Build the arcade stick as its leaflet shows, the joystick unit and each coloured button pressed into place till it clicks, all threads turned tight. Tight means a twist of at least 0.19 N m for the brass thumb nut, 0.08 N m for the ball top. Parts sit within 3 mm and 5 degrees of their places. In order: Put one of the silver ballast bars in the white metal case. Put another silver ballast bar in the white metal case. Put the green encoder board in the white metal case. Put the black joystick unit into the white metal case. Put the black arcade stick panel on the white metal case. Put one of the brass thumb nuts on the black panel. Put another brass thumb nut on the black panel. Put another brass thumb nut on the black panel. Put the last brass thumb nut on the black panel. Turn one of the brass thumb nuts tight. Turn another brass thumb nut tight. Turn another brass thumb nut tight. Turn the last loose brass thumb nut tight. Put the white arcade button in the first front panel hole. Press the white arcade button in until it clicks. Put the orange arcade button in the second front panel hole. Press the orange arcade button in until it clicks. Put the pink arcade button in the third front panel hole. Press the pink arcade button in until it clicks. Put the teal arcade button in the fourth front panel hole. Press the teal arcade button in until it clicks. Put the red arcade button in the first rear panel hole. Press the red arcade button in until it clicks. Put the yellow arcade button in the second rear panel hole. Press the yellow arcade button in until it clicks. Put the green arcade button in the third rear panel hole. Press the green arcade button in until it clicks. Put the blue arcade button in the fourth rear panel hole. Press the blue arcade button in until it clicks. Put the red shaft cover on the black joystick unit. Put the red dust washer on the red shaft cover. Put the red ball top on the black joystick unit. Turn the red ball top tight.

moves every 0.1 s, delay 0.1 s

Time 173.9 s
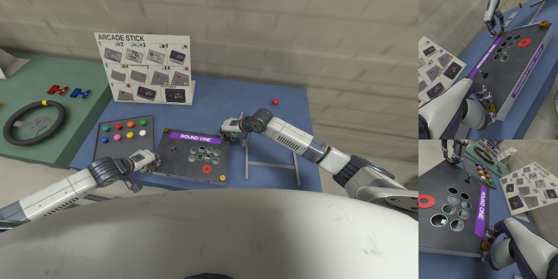C562 R519666339501600500420501561017t515532623i524563625m506564625r491540561l479539554e602613273 L436666301500600500433500426017t515470624i524439625m506438625r490460560l479460554e363585233 E497562

R500499499501538500500r500501497l500501498 L498500501500536500500
R500499499501539500500 L498501501500537500500
R499499499500541500500 L498501501500541500500r500499498l500499498
R499499500500544500500t502513496i498492498m500490496r499501499l500501499 L499500502500544500500
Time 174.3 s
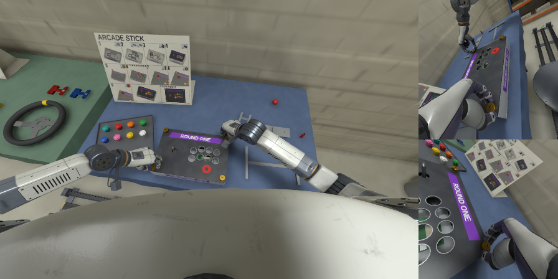C562 R519666338500600500462500593017t515532623i524564625m506564625r490541558l479540552e591624263 L435666301500600500405500468017t516469624i524438626m506437625r490459557l478459552e362583243 E497562

R499500500500550499500 L499500502499550500500
R499499500500555499500t501510497i498493498m500492497r500501499 L499500502499554500500t499488496i498508497m500507497r499499500
R499499499500549499500t500504499i500498499m500497499r501500500e447514499 L499500502500549500500t500495499i499503499m500503499r500499500
R499499499500537499500t499499500i501501500m500501500l500499501e467505508 L500500503500537500500t500501500i500499500m500499500r500500501l500500501
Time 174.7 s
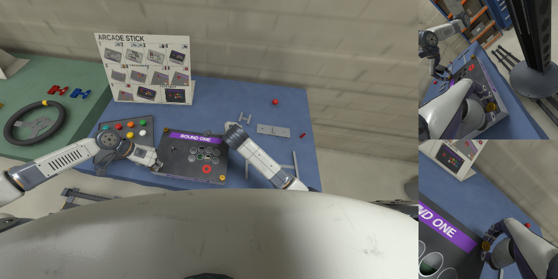C562 R519666339500600499529501596017t516531624i524564625m506564625r490542557l478541552e569633258 L435666302500600500407500536017t516469624i524437626m506437626r490458556l478458551e368591255 E497562

R500499500501511499500t499498500i501502500m500503500 L500500502500512501500t500503500i500497500m500497500r500501500
R500500500500487500500i500502500e514498498 L500500501499487501500t499504500m500497500r500501500
R501500500500464500500t500499500 L499500499500464501500i500499500
R501499499500450500500i500499500 L499500499500450500500t500501500
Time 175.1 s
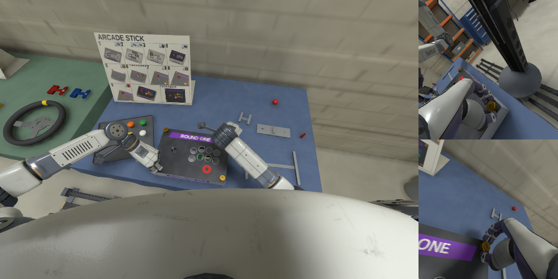C562 R519666338500600499535500594022t515529624i525566625m506567626r491541557l478540552e573632259 L435666302500600500409500541024t516472624i524433626m506433626r490458556l478458552e368590253 E497562

R501499499500448500500i500499500 L500500499500448500500t500499500
R501499500500452501500 L501500499500451500500t500499500
R501500501500455501500 L501500499500455500500
R501500501500457501500 L501500499501458499500e497498472
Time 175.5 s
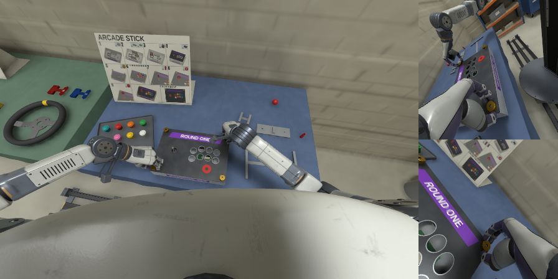C562 R519666338501600500474501597022t515529624i525566625m506567626r491541557l478540552e589625263 L434666302499600499402499481024t516472624i524433626m506433626r490458556l478458552e363584244 E497562

R500500500500459501500 L502500499501460499500e505514464
R500499500500460501500 L503500498501460499500i500499500m500499500r500500501l500501501e512526458
R501499501499458501500 L502499499501458500500t499501500m500500499r500500503l501502503
R502499502499454501500 L501500500500454501500i499499499r500501504l500501502
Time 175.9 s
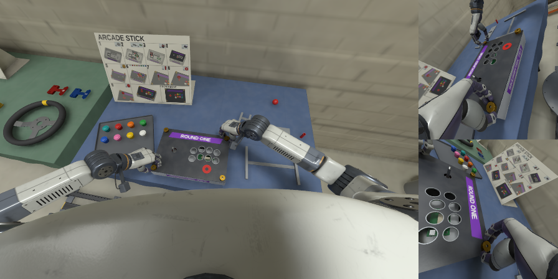C562 R519666338501600501421501561022t515529624i525566625m506567626r491541557l478540552e604610276 L435666301501600500433500426025t516472624i524433626m506432626r490458557l478459552e366591226 E497562

R501499502499452501500 L500500501500451501500r500501502
R500500502500450501500 L499500501500449501500r500500502l500500502
R500500501499447501500 L499500500500446501500r500500502
R500499501499444501500 L500500500500443501500
